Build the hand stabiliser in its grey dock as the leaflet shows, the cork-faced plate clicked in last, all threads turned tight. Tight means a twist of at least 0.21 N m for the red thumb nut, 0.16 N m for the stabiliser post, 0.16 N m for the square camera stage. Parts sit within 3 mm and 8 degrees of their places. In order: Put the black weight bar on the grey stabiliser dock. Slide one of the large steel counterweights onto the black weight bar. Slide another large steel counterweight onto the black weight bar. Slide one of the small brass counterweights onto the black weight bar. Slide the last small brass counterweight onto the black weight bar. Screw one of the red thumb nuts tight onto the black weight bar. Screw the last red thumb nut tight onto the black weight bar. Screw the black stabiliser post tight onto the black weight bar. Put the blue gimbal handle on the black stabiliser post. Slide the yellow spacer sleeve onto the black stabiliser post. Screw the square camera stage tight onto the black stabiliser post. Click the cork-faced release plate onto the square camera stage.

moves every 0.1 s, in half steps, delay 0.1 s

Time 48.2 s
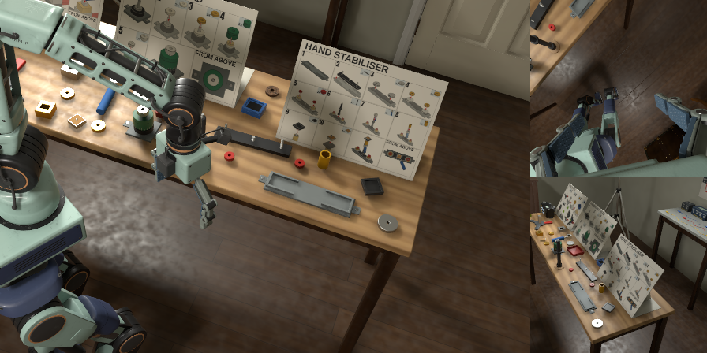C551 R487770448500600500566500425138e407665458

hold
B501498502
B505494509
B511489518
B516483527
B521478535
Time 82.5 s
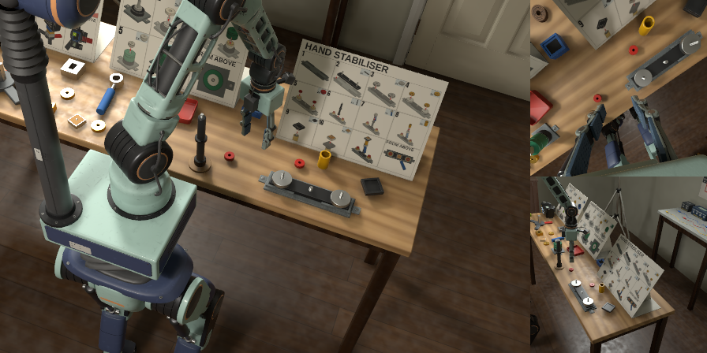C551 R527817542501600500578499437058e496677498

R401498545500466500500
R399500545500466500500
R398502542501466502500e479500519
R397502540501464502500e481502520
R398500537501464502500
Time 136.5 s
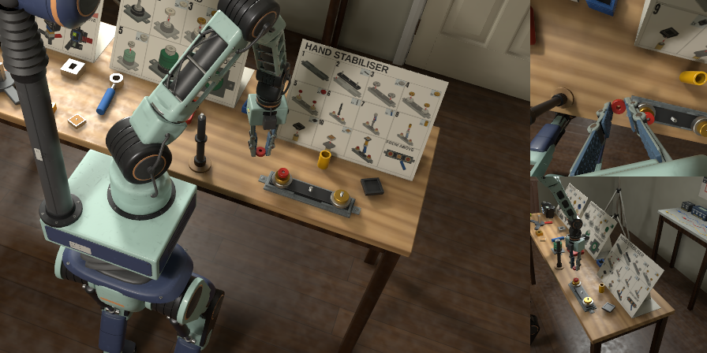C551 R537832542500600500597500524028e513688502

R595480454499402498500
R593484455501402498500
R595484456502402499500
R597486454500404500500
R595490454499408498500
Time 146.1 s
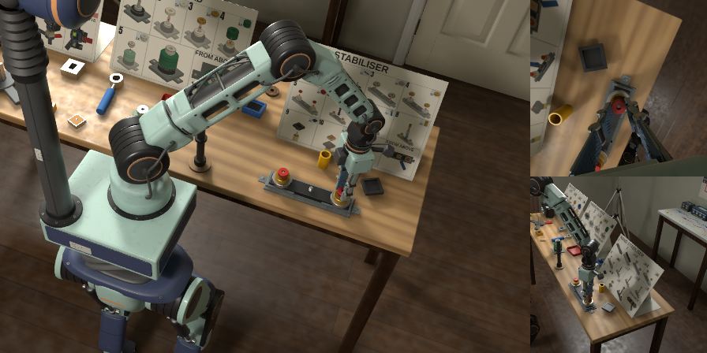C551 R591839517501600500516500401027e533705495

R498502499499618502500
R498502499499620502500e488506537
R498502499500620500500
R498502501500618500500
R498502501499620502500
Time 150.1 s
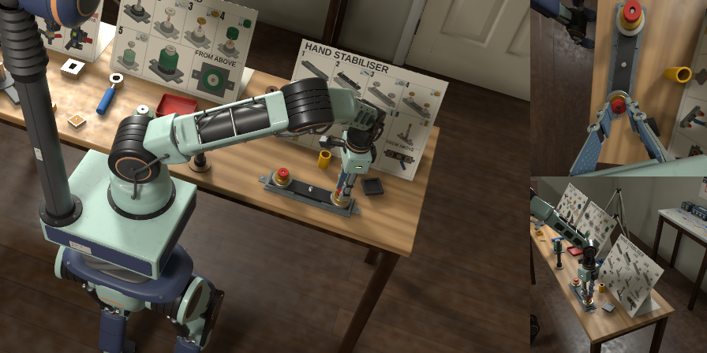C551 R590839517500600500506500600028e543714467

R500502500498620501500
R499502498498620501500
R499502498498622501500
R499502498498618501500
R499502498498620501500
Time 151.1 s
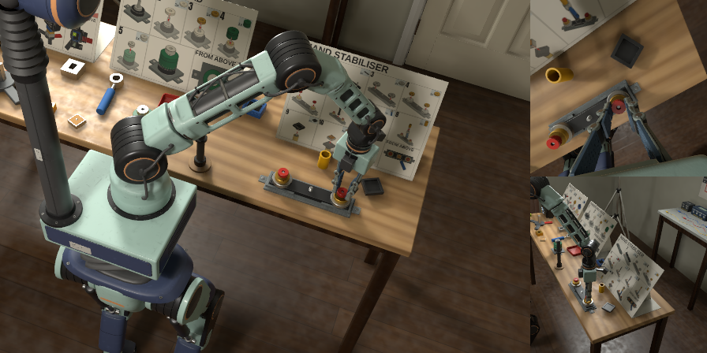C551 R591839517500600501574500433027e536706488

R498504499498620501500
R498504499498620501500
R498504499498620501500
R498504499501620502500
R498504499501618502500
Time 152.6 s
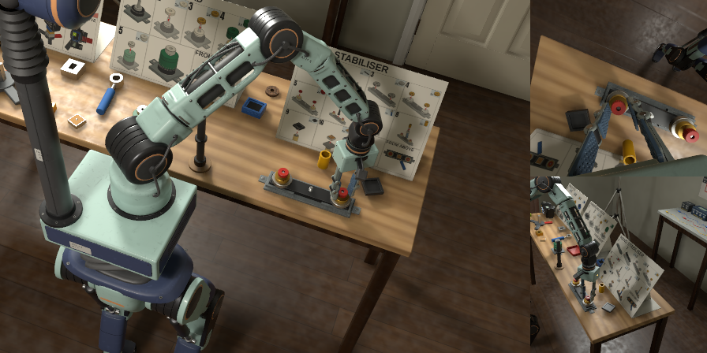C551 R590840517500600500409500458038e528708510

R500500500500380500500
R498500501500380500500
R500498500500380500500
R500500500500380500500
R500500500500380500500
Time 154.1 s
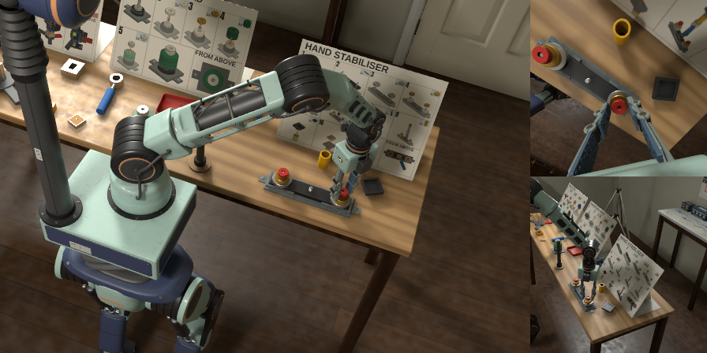C551 R590839517500600500579500561038e540709477

R500500500500382500500
R500500500500380500500
R500500500500380500500
R500500500502390499500e510522464
R500500500502430499500
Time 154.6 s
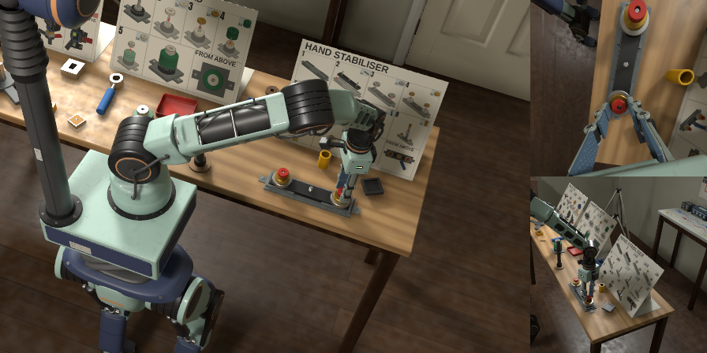C551 R591839517500600500480500598038e543714467

hold
R499500502500496500500
hold
R500500500
R500500500500510500462
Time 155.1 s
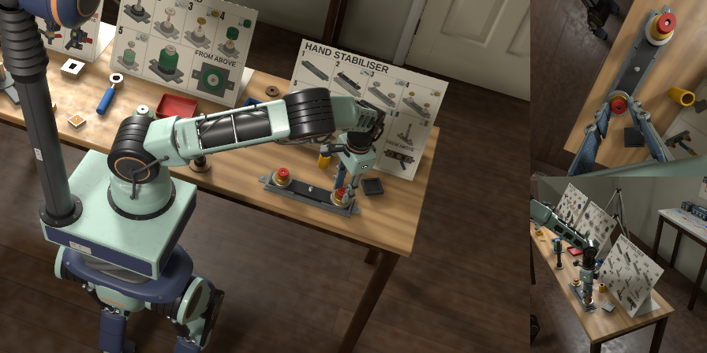C551 R590839517500600500460500592038e544716464

R500500500500550500500
R500500500500594500500
R500500500500616500500e491480532
R500500500500622500500
R500500500498622501500
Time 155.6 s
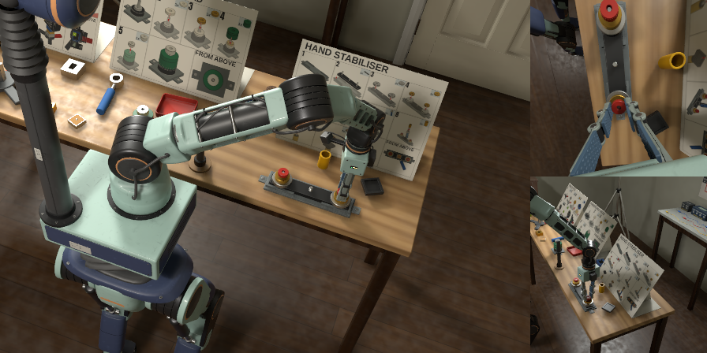C551 R590839517500600501528499596027e543713469

R500500500498620501500
R499500498498620501500
R499500498499620502500
R499500498499620502500
R499500498498620501500
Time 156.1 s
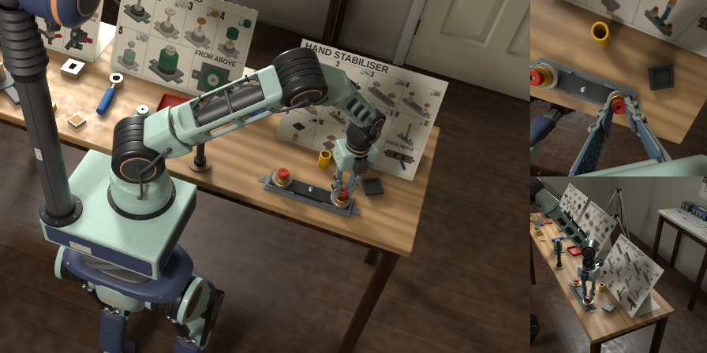C551 R590839517500600501599500516027e539708479

R499500498498620501500e488492535
R499500498499620502500
R499500498501618502500
R498500499501618502500
R498500499498622501500
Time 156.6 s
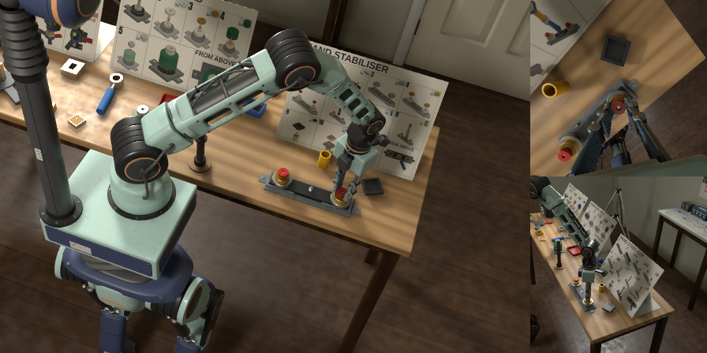C551 R591839517500600501558500419027e536706489

R498500499499622502500
R498500499501620502500
R498500499500618500500
R498500499498618501500
R498500501498618501500
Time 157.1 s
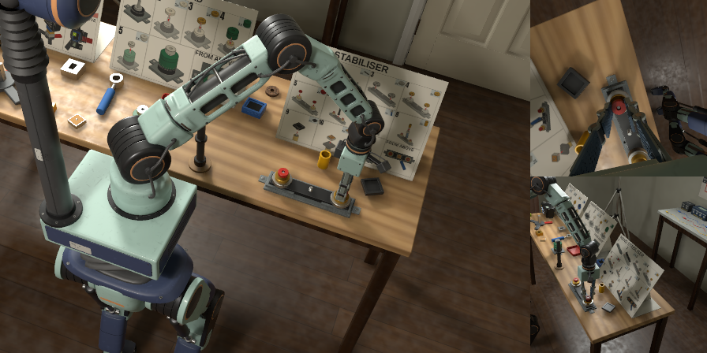C551 R591839517500600501451501413027e532706501

R498500501500620500500
R498500501500624500500
R499500498501622502500
R499500498501612502500
R500500500498572501500
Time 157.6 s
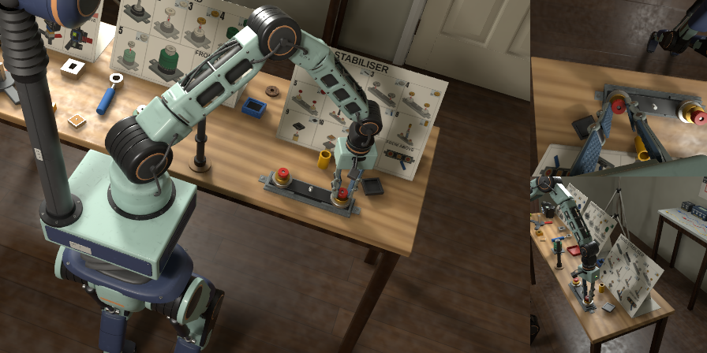C551 R591840517500600501400500504028e527708512

R499500502498526501500
hold
R500500500502502499500
hold
hold
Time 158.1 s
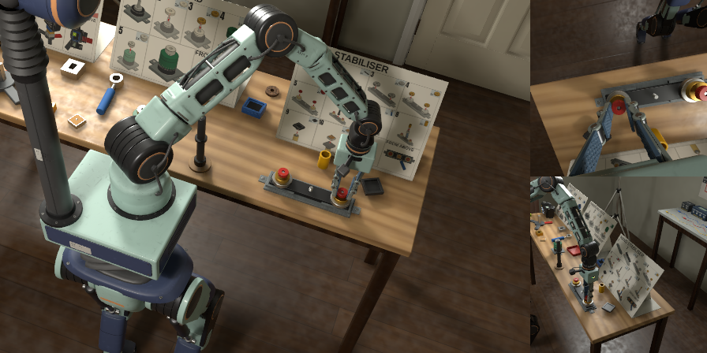C551 R590840516500600500403500525027e526710515

R501500502500514500500e500498500
R501500502500526500500
R500500500500520500500
R500500500500510500500
hold
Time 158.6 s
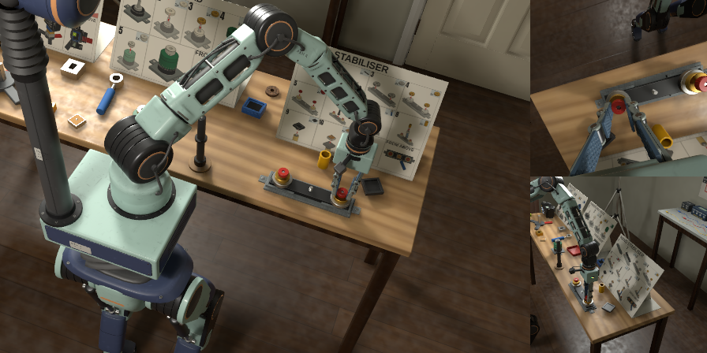C551 R591840517500600500406500535027e526709515

hold
R499500498500502500513
hold
hold
hold
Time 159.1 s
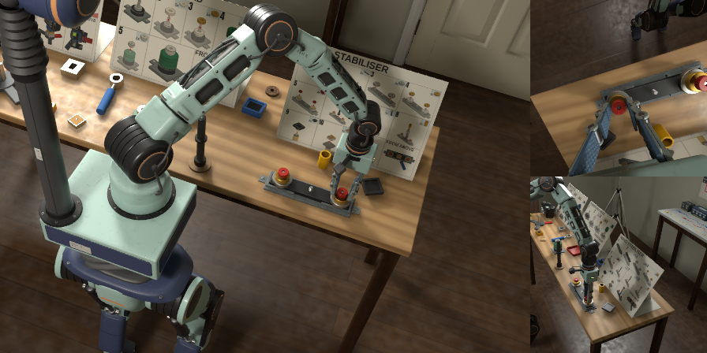C551 R590840517500600500407500537039e526709515

hold
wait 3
R500482500500498500497
R494460502500494500500
R473444508500478500500
R446440516500458500500
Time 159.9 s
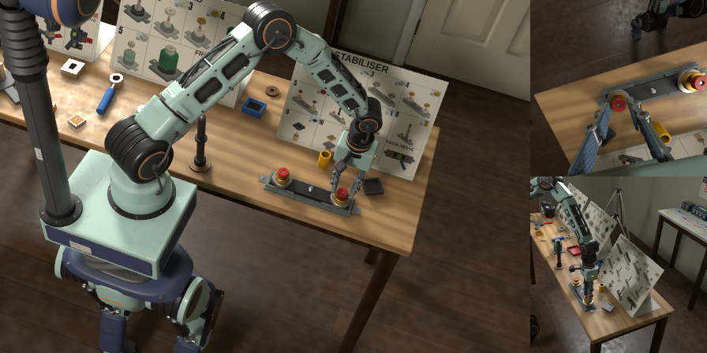C551 R590835517500600500406500535037e524707515

R427440522500440500500
R416446526498426501500
R410452527498416501500
R408454528499408502500
R410456527499402502500
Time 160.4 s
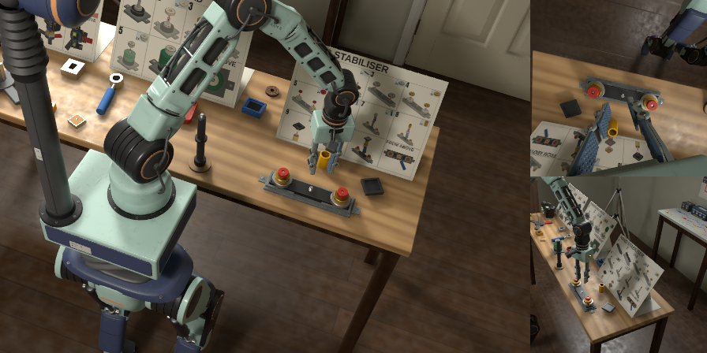C551 R571820523501600500403501477037e508689510

R408458528499398502500
R410460527499398502500
R410462527501396502500
R412462527501396502500
R412462527498398501500
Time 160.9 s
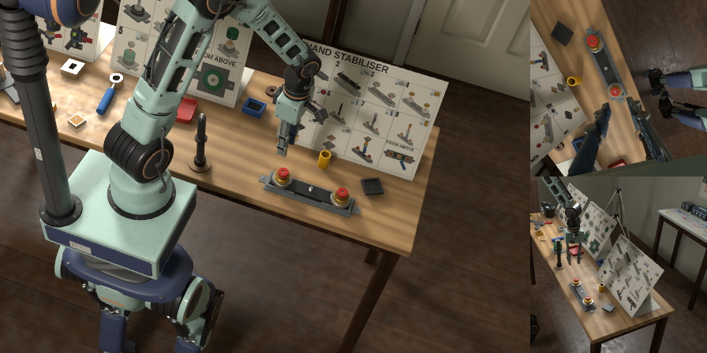C551 R546809530501600500462500407037e493676499

R412464527498398501500
R410464527501398502500
R406462529501400502500
R404464529499404502500
R402468530499410502500
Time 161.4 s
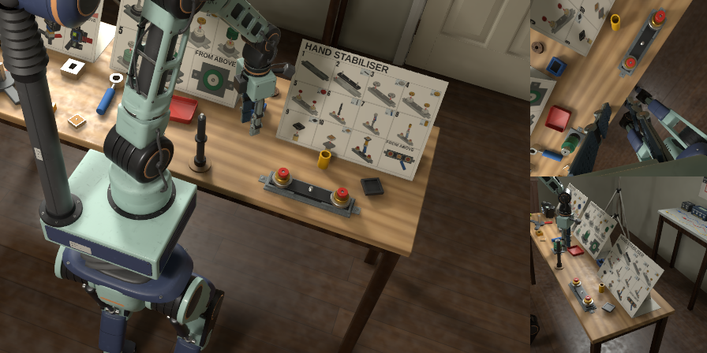C551 R522799537501600501554500416037e479669488

R406472529499420502500
R410480527501434502500
R420490524501448502500
R446506516501466502500
R475518508501482502500
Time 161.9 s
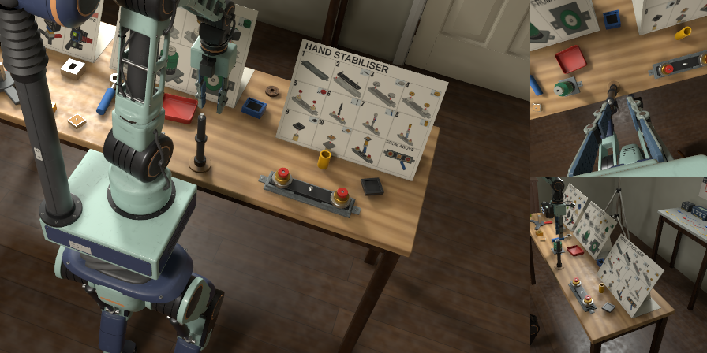C551 R497792545501600500596499471037e470666482

R492516502501492502500
R499506502
hold
hold
hold
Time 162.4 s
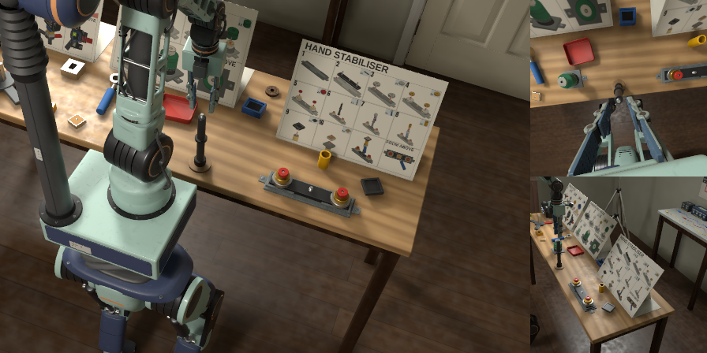C551 R493795546500600500598500480037e470667484

R500522500
R499546502
R499564504
R499568502500500500496
R499558498
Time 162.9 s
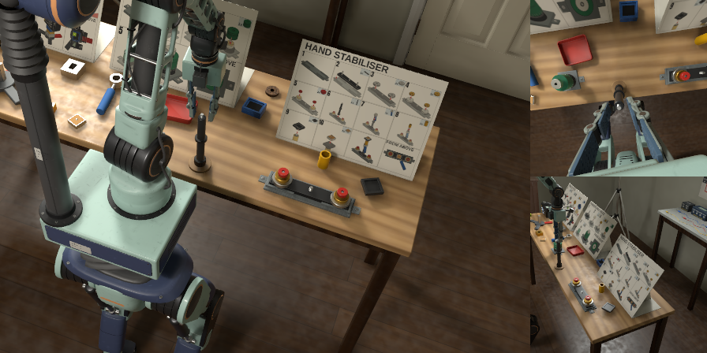C551 R493805546500600500598500479037e474668490

R500538500
R500516500
R500504500
hold
R500500500500500500467
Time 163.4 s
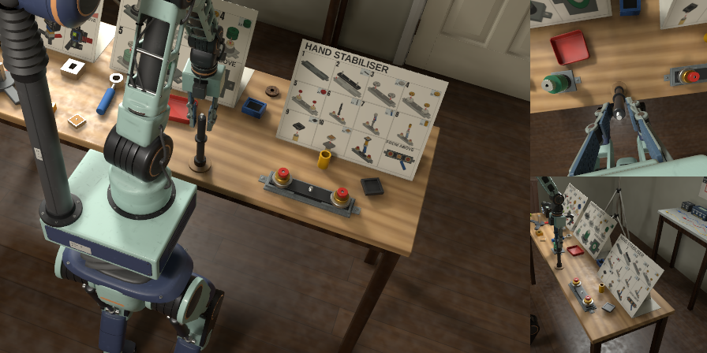C551 R493812546500600500598500480033e477671497

hold
hold
hold
hold
hold
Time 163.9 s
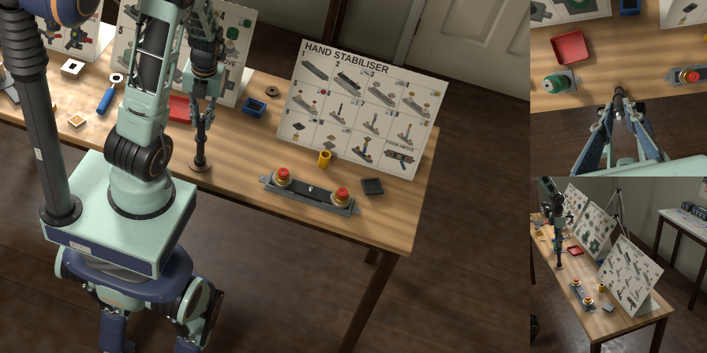C551 R493812546500600500598500480021e477671497

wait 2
R500480500
R504458499500496500500
R523442493500482500500
R548438485500468500500
R573448480500454500500
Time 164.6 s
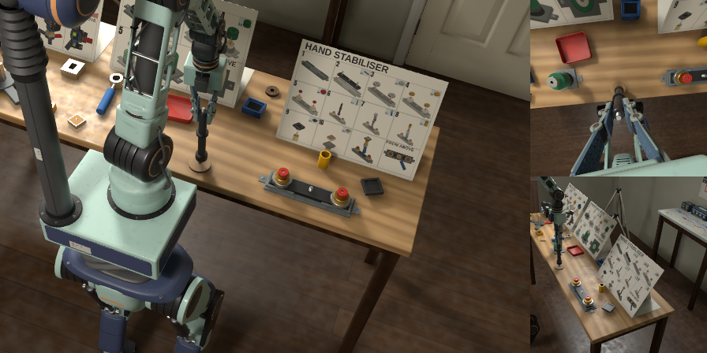C551 R495805546500600500599500486020e475669491

R588462473500442500500
R594476473499434498500
R598482472499428498500
R599488470499424498500
R598492472499422498500
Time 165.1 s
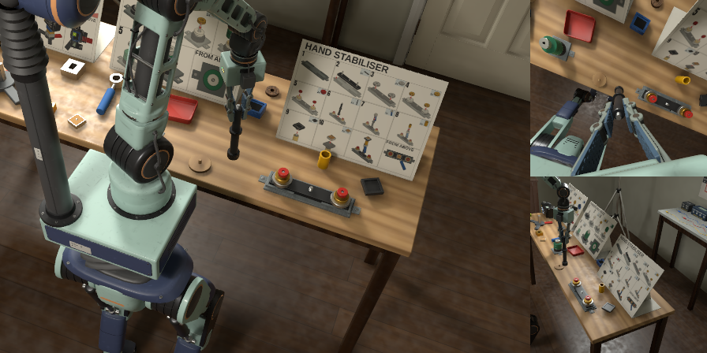C551 R518795539499600500592501539020e478668485

R598492472499418498500
R598494472501418498500e549514496
R599496470501422498500
R599500470501426498500
R598506472499430498500
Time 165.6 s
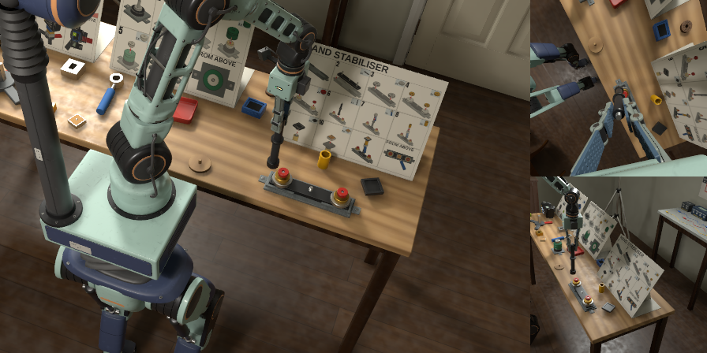C551 R545793531499600500543500590020e491671486

R594514473499436498500
R583528477499446498500
R568540482501458498500
R541540490501474498500
R513530496501488498500
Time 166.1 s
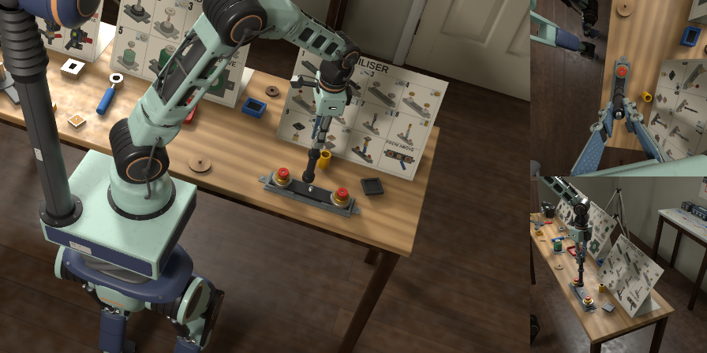C551 R568799525499600500490500599020e508679485

R500516500499494498500
hold
hold
hold
hold
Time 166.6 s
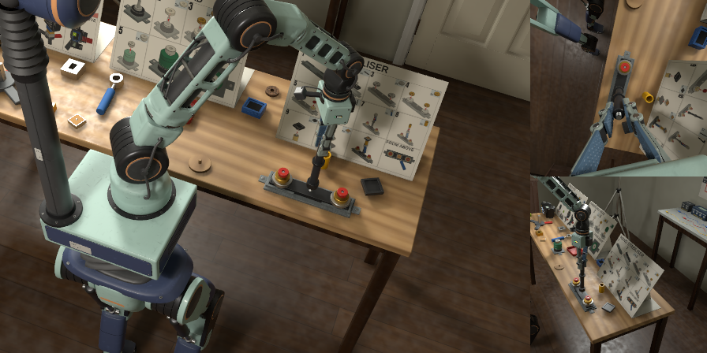C551 R570804524500600500483500599020e511681486

R499502498
R499506498
R499506498
R500506500
R500508500
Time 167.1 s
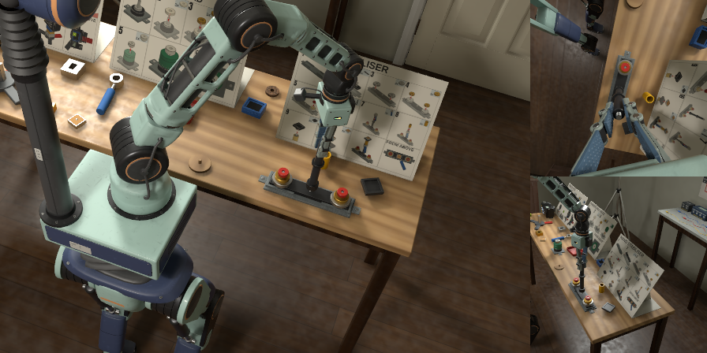C551 R570805524500600500484500599020e511681486

R500512500
R500514500
R500514500
R500508500
R499504498
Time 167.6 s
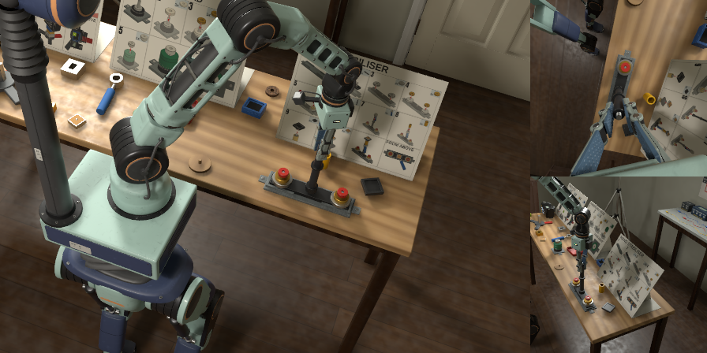C551 R570808524500600500484500599021e513682487

hold
hold
R499504498500548500500
R499504498500598500500
R501504498500616500500
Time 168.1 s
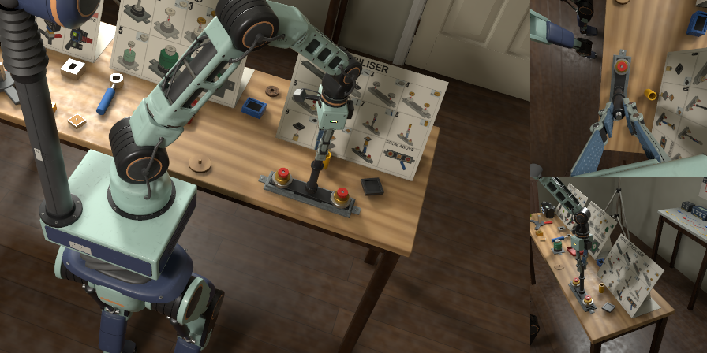C551 R570808524500600500507500600020e512682487

R501504498500618500500
R501504498500618500500
R501504498500620500500
R501504498498620501500
R501504498498618501500
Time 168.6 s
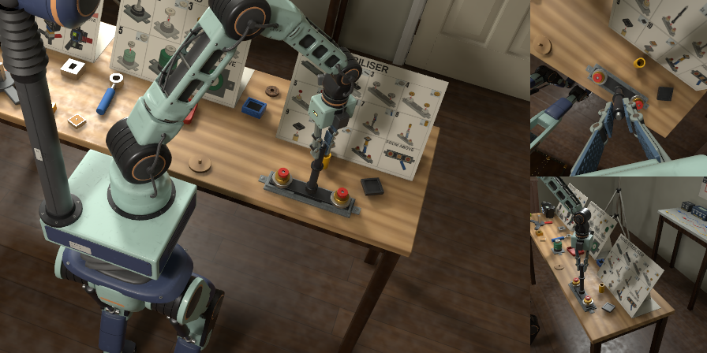C551 R570808524500600501592500540020e509682494

R501504498498618501500
R501504496500620500500
R499504496500620500500
R499504496498620501500
R499504498498618501500
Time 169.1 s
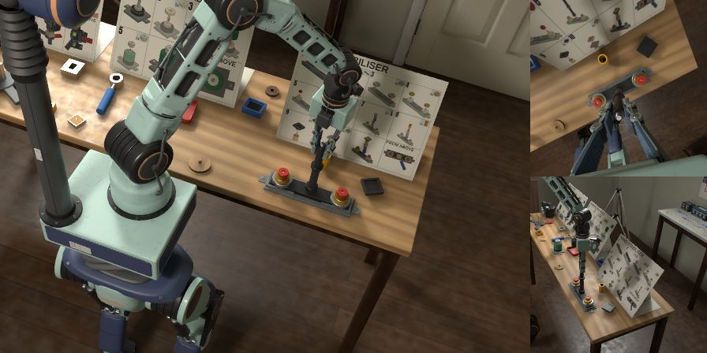C551 R571808524500600501578501437020e505682501

R498504499498618501500
R498504499498618501500
R498504499499618502500e483514541
R496504499499620502500
R496504499499618502500
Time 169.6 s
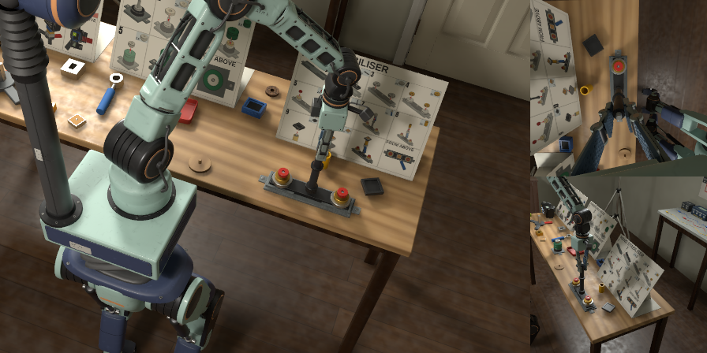C551 R571808524500600501480501402020e501685510

R496504499501618502500
R496504499500618500500
R496504499498620501500
R498504501499618502500
R498504501501618502500
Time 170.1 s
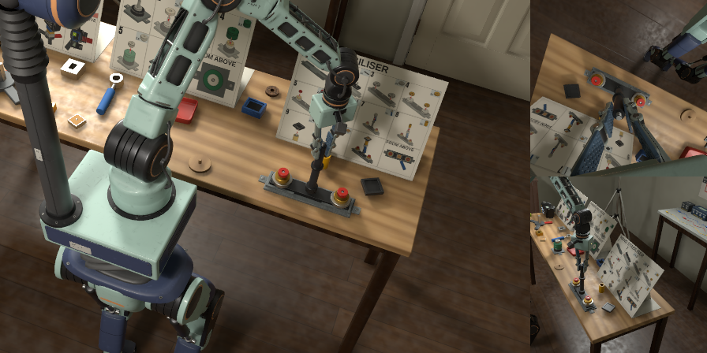C551 R571808524500600500404500473020e497689520

R498504501500602500510
R498504501498522501500
R500504500498436501500e509492487
R502498499500392500500
R500498500500382500500
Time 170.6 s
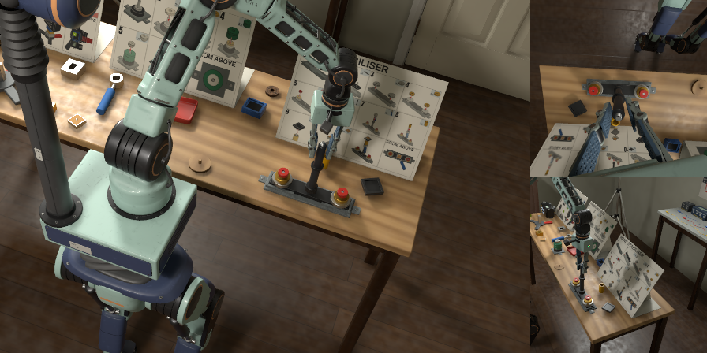C551 R570808524500600500400500490031e496691524

R500498500500384500500
R500500500500384500500
R500500500500382500500
R500500500500384500500
R500498500500384500500
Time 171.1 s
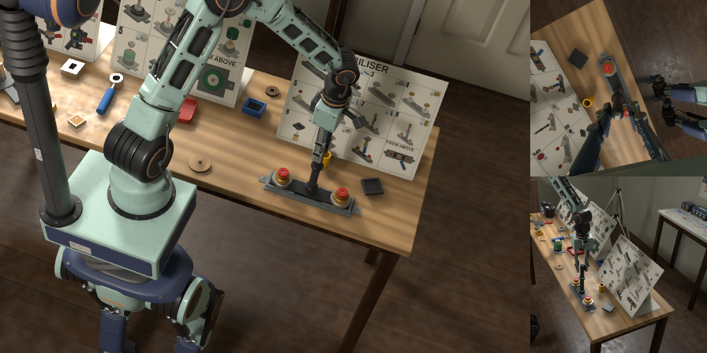C551 R570808524500600500463500407031e500686514

R500498500502384499500
R500500500500384500500
R500500500500384500500
R500500500500384500500
R499500498500384500500e511496476
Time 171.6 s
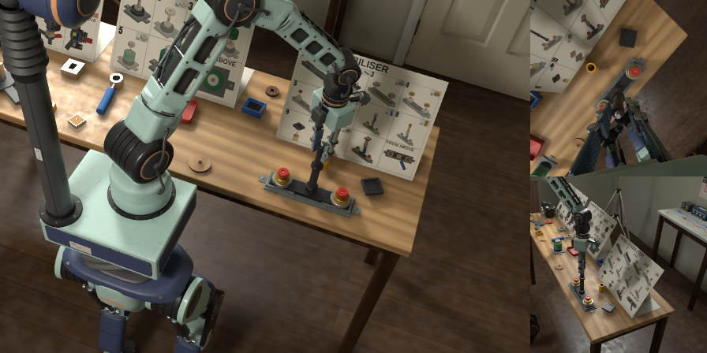C551 R571808524500600500565500424031e504683504

R500500500500382500500
R501500502500384500500
R500498500500384500500
R500498500500384500500
R500500500500382500500
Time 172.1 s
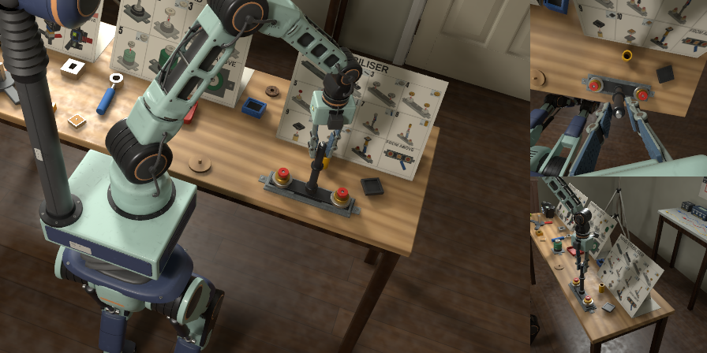C551 R570808524500600500597500522031e508682497

R500502500500384500500
R500500500500384500500
R499500498500382500500
R499500498502384499500
R500500500502392499500
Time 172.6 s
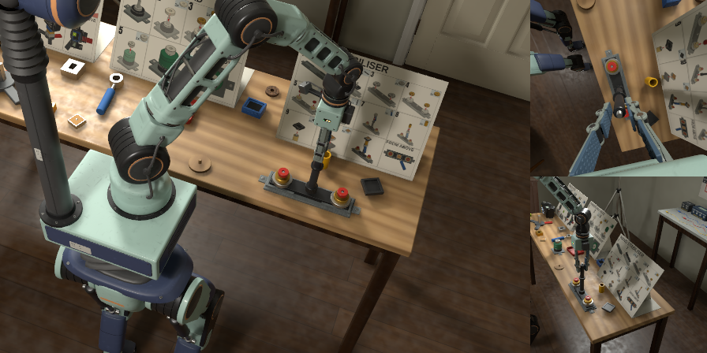C551 R571808524500600500525500597031e511682490

R500500500500432500500
R500500500500476500500
hold
hold
R500500500500548500469
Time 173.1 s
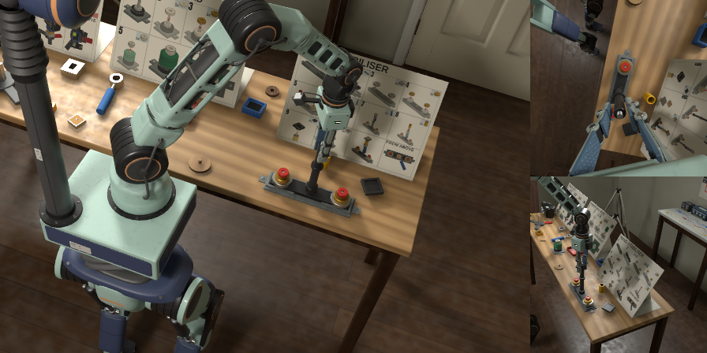C551 R570808524500600500484500599031e513682486

R500500500500598500500
R499500502500616500500
R500500500501616502500
R499502498501618502500
R499502498498618501500
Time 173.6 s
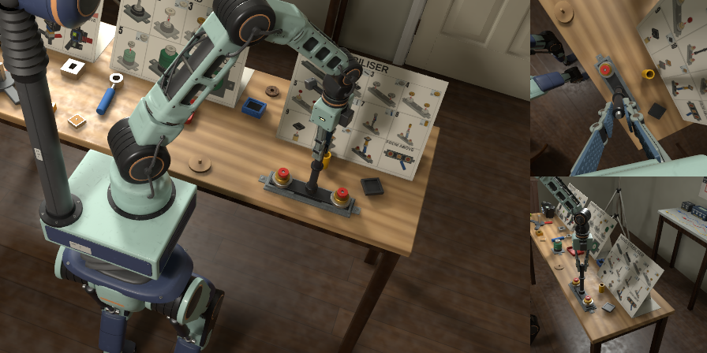C551 R571808524500600501567499574021e511682491

R499502498498618501500e484502536
R499502498498618501500
R499502498498616501500
R500502500499616502500
R500502500500616500500
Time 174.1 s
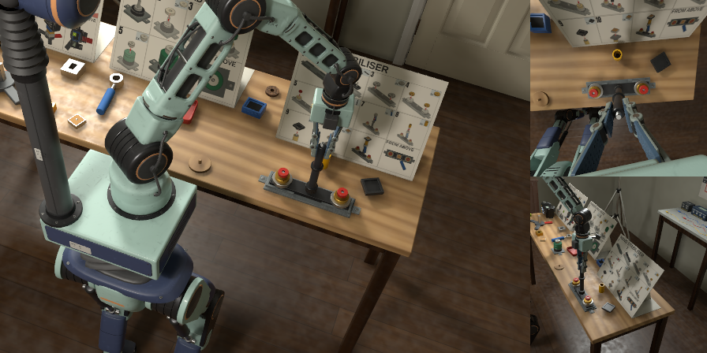C551 R571808524500600500597500475021e506682499

R500502500500616500500
R499502498500614500500
R499502498498618501500
R500502500498618501500
R500502500498616501500
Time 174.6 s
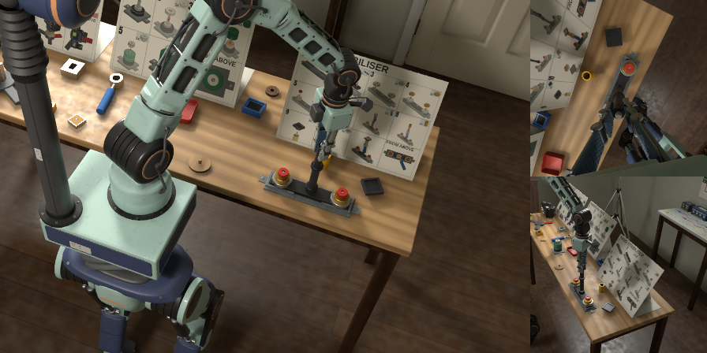C551 R571808524500600500523500403021e503684507

R499502498500618500500e483514541
R499504498500618500500
R500504500498618501500
R500504500498616501500
R499504498498618501500
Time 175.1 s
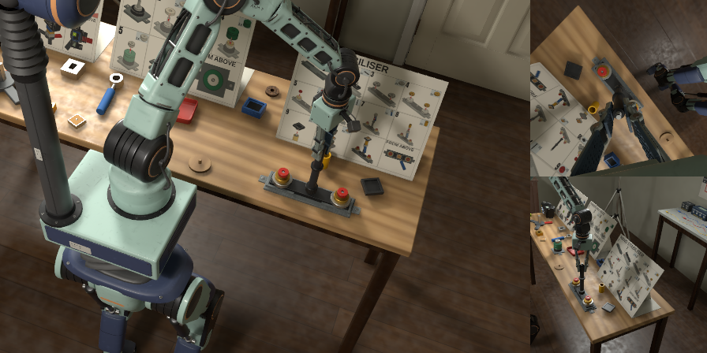C551 R571808524500600501424500435021e499687516

R499504498498616501500
R499504498498616501500
R499504498498602501510
R499504498500522500500
R499504498500434500500
